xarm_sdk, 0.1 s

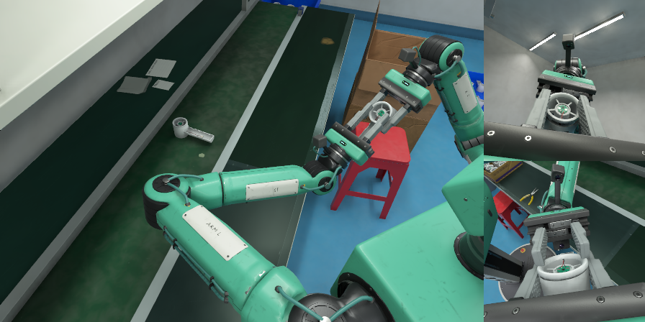R 427 -163 343, -8 72 -69, 99 11 0, 54. L 427 -154 371, 16 -78 61, -99 -14 7, 40. Camera 18 416 878, 59 -30 -75, -43 -90 2
right.set_servo_cartesian([427.0, -163.1, 343.0, -179.6, -46.8, 95.9])
right.set_gripper_position(419)
left.set_servo_cartesian([427.0, -153.6, 370.5, 6.8, -52.4, 92.8])
left.set_gripper_position(307)

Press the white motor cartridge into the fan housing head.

right.set_servo_cartesian([425.6, -155.0, 342.9, -180.0, -46.4, 96.8])
right.set_gripper_position(342)
left.set_servo_cartesian([426.6, -161.5, 368.6, 7.4, -53.6, 91.7])
left.set_gripper_position(312)
